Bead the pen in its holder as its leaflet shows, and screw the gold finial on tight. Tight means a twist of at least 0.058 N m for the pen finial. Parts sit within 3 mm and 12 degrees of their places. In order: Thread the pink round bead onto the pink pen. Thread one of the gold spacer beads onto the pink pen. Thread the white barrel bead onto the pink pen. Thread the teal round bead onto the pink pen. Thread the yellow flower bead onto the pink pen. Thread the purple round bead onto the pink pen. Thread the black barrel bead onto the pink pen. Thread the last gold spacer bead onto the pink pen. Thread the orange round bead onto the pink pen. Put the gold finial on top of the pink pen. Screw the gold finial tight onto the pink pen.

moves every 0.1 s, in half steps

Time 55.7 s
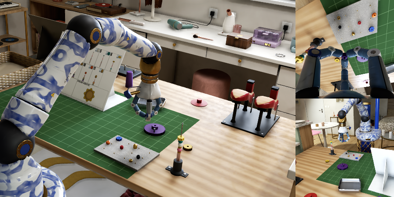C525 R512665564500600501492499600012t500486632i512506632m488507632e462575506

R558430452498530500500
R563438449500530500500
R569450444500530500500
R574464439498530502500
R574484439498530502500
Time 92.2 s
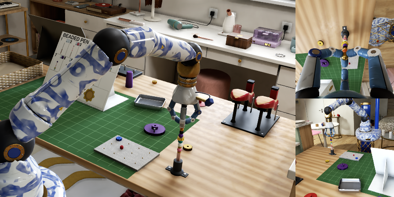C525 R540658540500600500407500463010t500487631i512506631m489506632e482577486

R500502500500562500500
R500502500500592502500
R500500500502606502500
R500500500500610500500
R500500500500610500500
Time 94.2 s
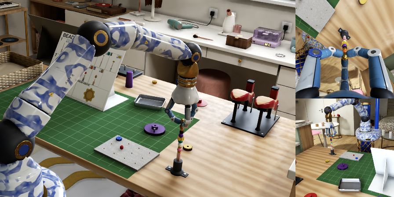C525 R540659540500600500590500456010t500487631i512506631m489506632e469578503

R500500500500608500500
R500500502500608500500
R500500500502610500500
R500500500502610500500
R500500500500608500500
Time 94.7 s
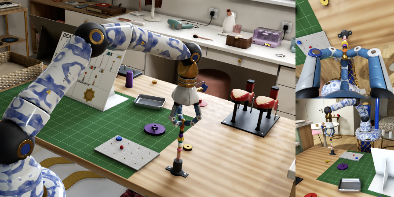C525 R540659540500600500509500400010t500487631i512506631m489506632e466580508

R500500500500608500500
R498500500502608500500
R498500500502602500500
R500500500500564500500
hold
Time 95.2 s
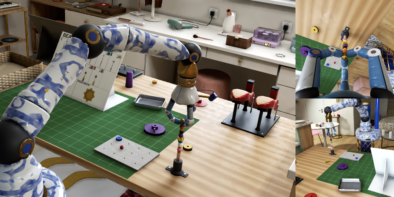C525 R540659540500600500435500424010t500487631i512506631m489506632e464583512

hold
R500500500500500500500m512495492
hold
Rt500505497i491496494m509496494
R500500500500502500500t500502499i497498498m503498498
Rt500499500i500500501m499500500
R500502500500496500500t500499500i501500500
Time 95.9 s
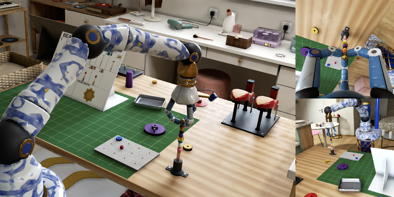C525 R540659540500600500434500424013t500486632i513507632m488507632e464583512

R500502500500484500500t500498500i501501500m499501500
R500500500500448500500t500498500i502501500m498501500e500498498
R500500500500412500500t500496500i503502500m497502500
R500500500498396500500
R500498498498394500500i501501500m497502500
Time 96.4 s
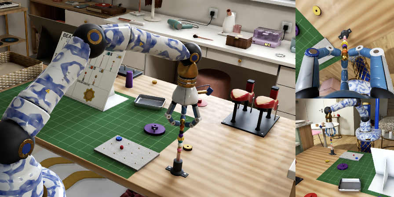C525 R540659540500600500495500400020t500481632i516509632m485508632e465582511

R500498500500394500500i501501500
R500498500500394500500
R500498500500392500500t500499501i501501501
R500498500500392500500
R500500498498394500500
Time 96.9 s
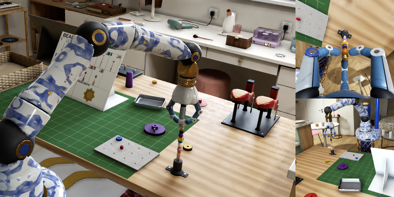C525 R540659540500600500582500443023t500480633i517510633m483510632e468579505

R500500498498394500500
R500498500500392500500
R500498500500392500500
R500498500500394500500
R500500500500394500500
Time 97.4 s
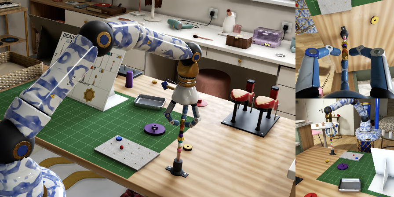C525 R540658540500600500592500538023t500480633i517510633m483510632e471577500

R500498500498392500500
R500498500498392500500
R500500500500394500500
R500500498500394500500
R500498500498394500500
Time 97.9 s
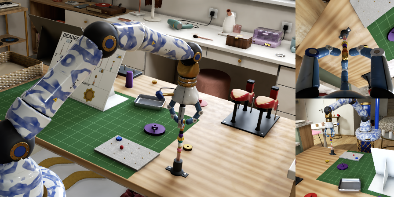C525 R540658540500600500517500599023t500480633i517510633m483510632e475576495

R500498500498392500500
R500500500500392500500
R500500500500394500500
R500500500500394498500
R500500500500392498500
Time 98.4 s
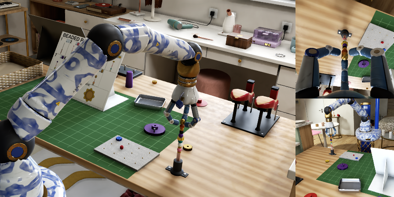C525 R540658540500600500425500567023t500480633i517510633m483510632e478576491

R500498500500392500500
R500498500498394500500
R500500500498394500500
R498498500500398500500t500503500i497498500m502499500
R500498500500428500500t500505500i495497500m504498500
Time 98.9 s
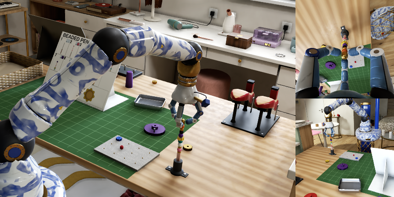C525 R540658540500600500403499477021t500482633i516509633m484509632e482577487

R500500500500462498500t500505500
R500502500500484498500t500504500i495497500m504498500
Rt500504500i495497500m504498500
Rt500500499i499499499m501500500
Rt500503497i495497495m505497496
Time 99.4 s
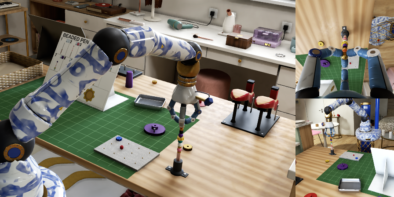C525 R540658540500600500406500466013t500485633i512507633m487507633e482577486

R500500500500502502500t500507494i490494491m510495492
R500500500500512502500t500509494i488493490m512493491
R500500500500528500500i489494492
R500500500502560500500
R500500500502590500500t500507496m510494493
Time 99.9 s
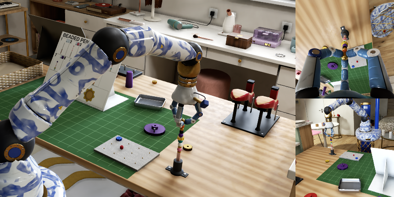C525 R540658540500600500400500499010t500487631i511506632m488507631e482577487

R500500500500604500500
R500500500500606500500
R500500500500606500500
R498500500500606502500
R500500500500606502500
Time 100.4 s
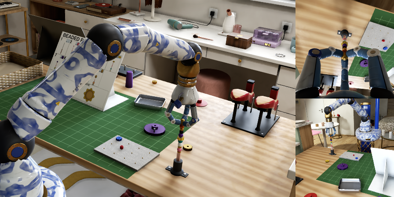C525 R540658540500600500437500577010t500487631i511506632m488507631e478576491

R500500500500606500500
R500500500500606500500
R500498500502606500500
R500500500502606500500
R500500500500606500500
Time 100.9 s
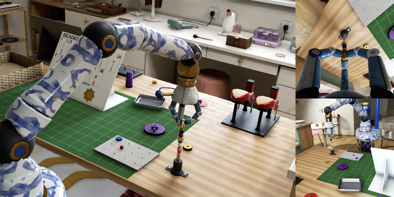C525 R540658540500600500531500595010t500487631i511506632m488507631e474576496

R500500500500606500500
R500500500502606500500
R500498500502606500500
R500500500502606500500
R500500500500606500500
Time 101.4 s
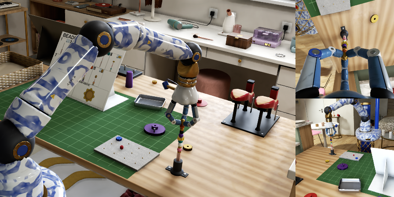C525 R540658540500600500599500516010t500487631i511506632m488507631e471577500

R498498500500606500500
R500500500502606500500
R500500500502606500500
R500500500502606500500
R500500500500606500500
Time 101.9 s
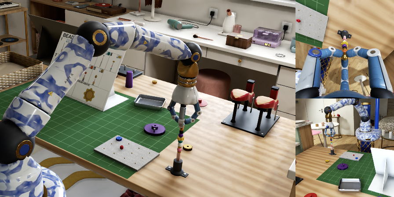C525 R540659540500600500567500425010t500487631i511506632m488507631e468579505

R500500498500606500500e486512524
R500500500500606500500
R498500502502606500500
R500500500502606500500
R500500498500606500500
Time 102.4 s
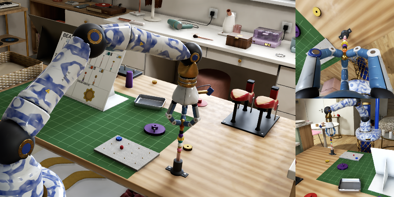C525 R540659540500600500473500404010t500487631i511506632m488507631e465581510

R500500500500598500500
R500498500500560500500
R500498500500522500500
Rm510493492
hold
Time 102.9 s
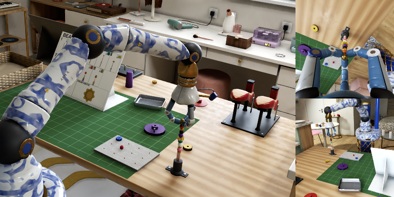C525 R540659540500600500440500420010t500487631i511506632m488507631e464583513

hold
hold
Rt500505497i492496495m506495495
hold
hold
R498498500500502500500t500502499i496498498m504497498
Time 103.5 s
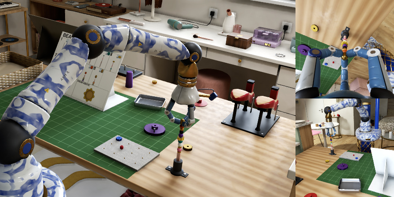C525 R540659540500600500440500420011t500486632i511506632m488506631e464583512

Rt500501500i500499500m501500500
R500498500500496500500t500499500i501500500m500501500
R500500498500484500500t500499499i501501499m499501499
R500500498500450500500t500498499i501501499m498501499
R500500500498414500500t500497499i502501499m498501499
